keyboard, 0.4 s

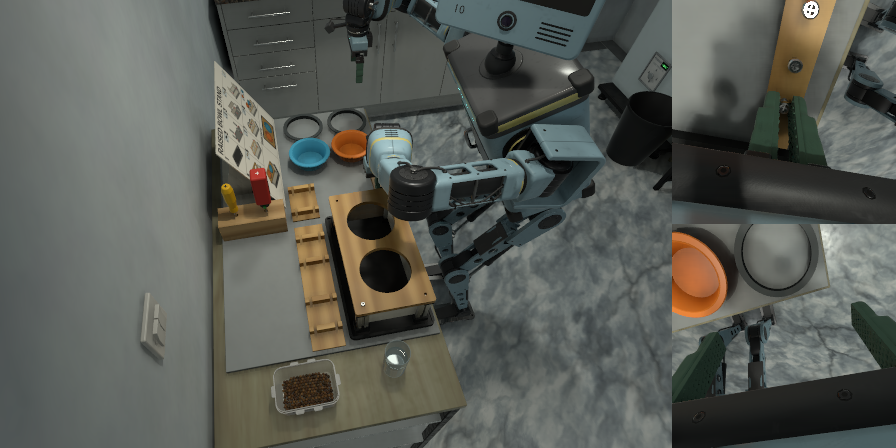R 52 804 1207, -1 100 0, -11 0 99, 110. L 122 995 864, -1 100 0, 98 1 18, 10. Base. Camera 1858, -1 81 59, 100 2 0

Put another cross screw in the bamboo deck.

L> r25 x10
